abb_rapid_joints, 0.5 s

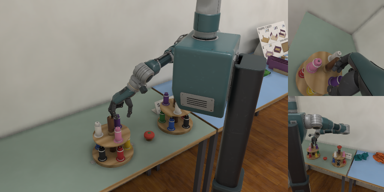R joints 53 59 -84 131 32 -55 48, 403 -80 210, 0 0 -100, 82 57 0, 39, tips 15 18 125, 23 70 125, 6 75 125, -10 40 66, -21 39 59. Torso joints 869. Base. Camera -110 793 885, 36 -79 -50, -91 -41 -1
MoveAbsJ [53.0,58.9,-84.1,130.6,32.2,-55.2,47.7], vmax, fine, tool0;
g_MoveTo 39.4;
Set_thumb [15.0,18.1,124.6];
Set_index [22.7,69.9,125.1];
Set_middle [5.6,75.0,125.3];
Set_ring [-10.2,40.2,65.7];
Set_little [-21.5,39.0,59.4];
Set_torso [869.3];
Set_base [0.0,0.0,0.0];

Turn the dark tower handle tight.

MoveAbsJ [54.3,52.0,-84.9,128.8,31.1,-59.6,50.6], vmax, fine, tool0;
g_MoveTo 43.9;
Set_thumb [15.1,17.3,124.6];
Set_index [23.5,74.9,125.4];
Set_middle [7.6,79.0,125.7];
Set_ring [-10.2,40.1,65.7];
Set_little [-20.7,39.1,59.0];
Set_torso [868.4];
Set_base [-0.2,0.2,0.1];
